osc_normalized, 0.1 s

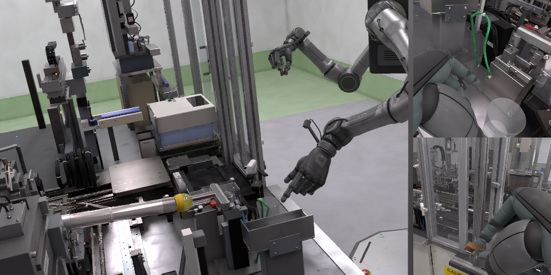R 557 6 254, -30 59 -75, 55 75 37, 0, tips 18 45 148, 19 66 149, 8 54 75, -12 51 67, -26 50 61. L 265 728 55, 68 21 -70, 30 -95 1, 78, tips 18 9 148, 18 -121 149, 7 -52 88, -12 -48 78, -25 -47 71. Camera -323 2022 760, 52 -78 -33, -85 -51 -13

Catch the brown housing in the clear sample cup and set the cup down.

[0.000, 0.000, 0.000, 0.000, 0.000, 0.000, 1.00, 0.000, 0.000, 0.000, 0.000, 0.000, 0.000, 0.000, 0.000, 0.000, 0.000, 0.000, 0.000, 0.000, 0.000, 0.000, -0.001, 0.003, -0.002, 0.002, 0.003, 0.002, -0.36, 0.000, 0.000, 0.000, 0.000, 0.000, 0.000, 0.000, 0.000, 0.000, 0.000, 0.000, 0.000, 0.000, 0.000, 0.000]
